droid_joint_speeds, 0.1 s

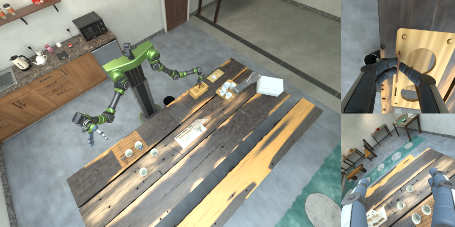R joints 58 71 87 78 -95 107, 578 -657 825, 84 -20 -51, -42 -83 -37, 126, tips 0 -75 146, 12 74 147, -12 74 147. L joints 70 33 57 35 -78 106, 332 764 129, -6 1 -100, 100 0 -6, 0, tips 0 7 145, 12 -8 145, -12 -8 145. Torso joints 731. Base. Camera 1205 -378 1850, -39 25 -89, 63 77 -6

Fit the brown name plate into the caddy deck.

[0.00, 0.00, 0.00, 0.00, 0.00, 0.00, 0.00, 0.000, 0.000, 0.000, 0.000, 0.000, 0.000, 0.000, 0.000, 0.000, 0.00, 0.01, -0.01, 0.00, 0.01, 0.00, 1.00, 0.000, 0.000, 0.000, 0.000, 0.000, 0.000, 0.000, 0.000, 0.000, 0.000, 0.000, 0.000, 0.00]
